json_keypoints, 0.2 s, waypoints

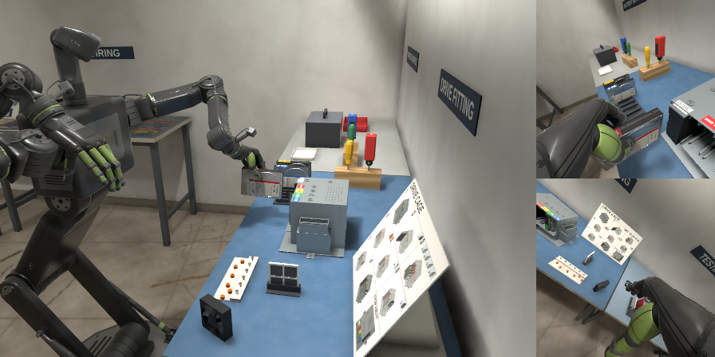R 311 -367 379, 0 0 -100, 100 0 0, 96, tips 15 -12 123, 21 106 124, 4 106 125, -13 107 122, -28 104 102. L 509 254 165, 41 2 -91, -11 -99 -7, 14, tips 16 -33 124, 21 -62 125, 4 -61 125, -12 -58 122, -28 -59 109. Base. Camera 828 -1040 676, -21 91 -37, 98 21 -3
{"right": {"points": [311.1, -367.5, 499.3, 252.9, -367.4, 379.4, 368.9, -367.4, 379.2], "thumb": [14.9, -12.0, 123.1], "index": [21.1, 105.6, 124.2], "middle": [3.9, 106.3, 125.3], "ring": [-12.5, 106.7, 121.6], "little": [-28.2, 104.3, 102.2]}, "left": {"points": [459.3, 252.0, 274.3, 506.8, 237.1, 163.8, 510.6, 270.8, 166.1], "thumb": [15.8, -32.5, 123.7], "index": [21.1, -62.4, 125.1], "middle": [3.8, -60.5, 125.0], "ring": [-12.4, -58.0, 121.6], "little": [-27.9, -58.6, 109.5]}, "base": [0.0, 0.0, 0.000]}

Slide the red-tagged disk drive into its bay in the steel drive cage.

{"right": {"points": [311.3, -367.9, 499.2, 253.1, -367.6, 379.3, 369.1, -367.6, 379.1]}, "left": {"points": [474.2, 208.3, 268.8, 520.8, 199.8, 158.1, 523.5, 219.8, 159.5], "thumb": [16.0, -62.5, 110.7], "index": [19.9, -45.1, 118.9], "middle": [4.3, -52.6, 121.4], "ring": [-11.6, -52.0, 119.1], "little": [-27.8, -58.6, 109.5]}, "base": [0.0, 0.1, 0.000]}
